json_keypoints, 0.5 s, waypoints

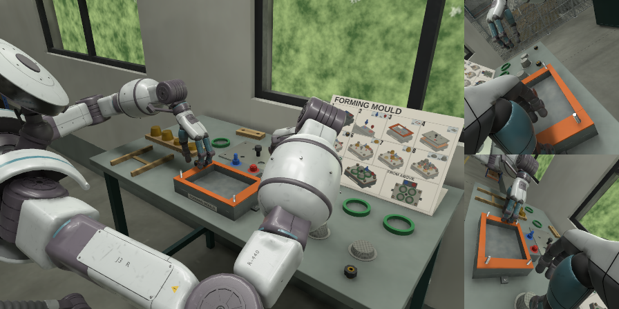R 682 -373 1035, 8 16 -98, 43 89 18, 41, tips 21 27 153, 34 89 154, 9 89 154. L 624 -16 951, -3 -4 -100, -19 98 -3, 49, tips 21 -23 153, 34 -92 155, 9 -93 154. Base. Camera 37 -964 1511, 56 70 -44, 78 -63 -3
{"right": {"points": [671.7, -391.3, 1153.2, 668.5, -399.9, 1029.7, 694.7, -345.4, 1040.4], "thumb": [21.3, 27.1, 153.1], "index": [33.5, 88.8, 154.4], "middle": [8.8, 88.9, 154.3]}, "left": {"points": [628.2, -10.5, 1070.5, 617.5, 18.3, 949.5, 630.5, -49.5, 951.9], "thumb": [21.3, -23.2, 152.9], "index": [33.9, -92.4, 154.7], "middle": [9.0, -92.9, 154.1]}, "base": [0.0, 0.0, 0.000]}

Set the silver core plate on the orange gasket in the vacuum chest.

{"right": {"points": [672.5, -390.6, 1153.2, 668.4, -399.7, 1029.7, 695.3, -345.6, 1040.0], "thumb": [21.4, 26.7, 153.1], "index": [33.6, 89.0, 154.5], "middle": [8.7, 89.1, 154.3]}, "left": {"points": [728.8, -5.2, 1111.2, 718.2, 17.9, 990.5, 734.6, -36.3, 992.0], "thumb": [21.5, -32.0, 152.5], "index": [33.7, -86.1, 154.5], "middle": [8.9, -87.3, 153.9]}, "base": [0.0, 0.5, -0.001]}
